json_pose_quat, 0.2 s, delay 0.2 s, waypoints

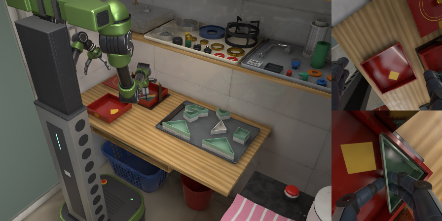R 528 0 44, -11 -16 -98, -71 -67 19, 2, tips 0 -11 145, 12 8 147, -12 8 147. L 361 256 251, 0 0 -100, 81 -58 0, 126, tips 0 75 145, 12 -74 147, -12 -74 147. Base. Camera -796 -1097 1183, 66 47 -59, 57 -82 -1
{"right": {"position": [0.528, 0.000, 0.044], "rotation": [0.097, 0.915, -0.391, -0.020], "gripper": 0.002, "thumb": [0.000, -0.011, 0.145], "index": [0.012, 0.008, 0.147], "middle": [-0.012, 0.008, 0.147]}, "left": {"position": [0.361, 0.256, 0.251], "rotation": [0.000, 0.890, 0.456, 0.001], "gripper": 0.126, "thumb": [0.000, 0.075, 0.145], "index": [0.012, -0.074, 0.147], "middle": [-0.012, -0.074, 0.147]}, "base": [0.000, 0.000, 0.000]}

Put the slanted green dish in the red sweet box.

{"right": {"gripper": 0.016, "thumb": [0.000, -0.017, 0.145], "index": [0.012, 0.016, 0.147], "middle": [-0.012, 0.016, 0.147]}, "left": {"position": [0.362, 0.255, 0.251], "rotation": [0.001, 0.891, 0.455, 0.000]}}
